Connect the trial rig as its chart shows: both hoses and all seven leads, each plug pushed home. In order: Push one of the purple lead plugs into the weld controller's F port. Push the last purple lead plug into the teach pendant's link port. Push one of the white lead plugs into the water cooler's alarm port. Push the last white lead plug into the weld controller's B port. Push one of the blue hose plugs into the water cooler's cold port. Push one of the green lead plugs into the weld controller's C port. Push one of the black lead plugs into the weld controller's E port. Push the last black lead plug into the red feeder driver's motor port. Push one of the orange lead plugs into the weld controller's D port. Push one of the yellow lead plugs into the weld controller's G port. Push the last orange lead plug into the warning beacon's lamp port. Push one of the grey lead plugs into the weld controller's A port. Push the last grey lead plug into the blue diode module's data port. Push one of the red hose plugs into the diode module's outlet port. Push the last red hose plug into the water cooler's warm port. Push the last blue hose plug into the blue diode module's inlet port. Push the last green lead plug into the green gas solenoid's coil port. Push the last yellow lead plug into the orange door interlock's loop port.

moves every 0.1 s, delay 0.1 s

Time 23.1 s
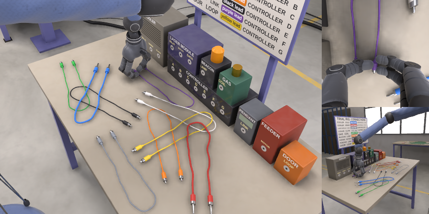C545 R468717525498600510427505431004t500484659i515509660m485512661e488576423

R504470495500506500500
R509463489500511501500
R516460482500517501500
R524460472499522501500
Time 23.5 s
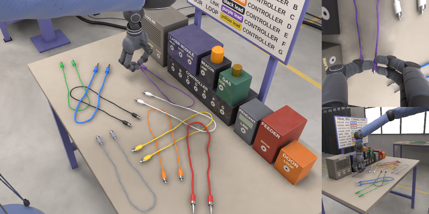C545 R470705522498599510421505439004t500484659i515509660m485513661e492570417

R530464464499525501500e515484460
R535474458499528501500e514489456
R536484454499531501500e512497454
R537492452499532501500e510501452
